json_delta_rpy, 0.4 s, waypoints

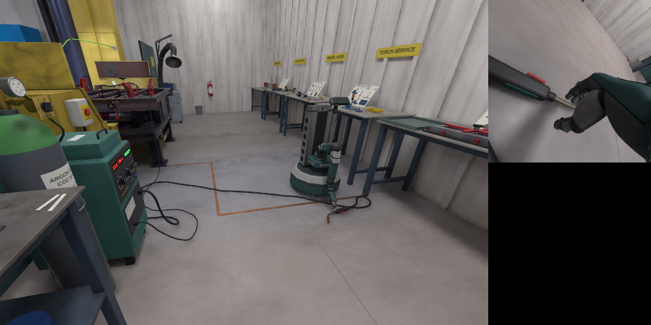R 485 -88 76, -3 -3 -100, 98 -19 -2, 50, tips 15 14 125, 21 79 126, 4 81 126. Base. Camera 1886 -1323 1296, -89 21 -41, 24 97 0

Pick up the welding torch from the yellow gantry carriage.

{"arm": {"position": {"x": -1.2, "y": 18.7, "z": 29.1}, "rotation": {"roll": -7.4, "pitch": 11.8, "yaw": 21.5}, "grip": 0.65, "thumb": {"thumb_x": 0.0, "thumb_y": -6.3, "thumb_z": -1.0}, "index": {"index_x": -0.5, "index_y": 6.4, "index_z": -0.4}, "middle": {"middle_x": 0.0, "middle_y": 3.8, "middle_z": -0.5}}, "base": {"forward": 0.1, "left": 0.0, "turn_left": 0.0}}
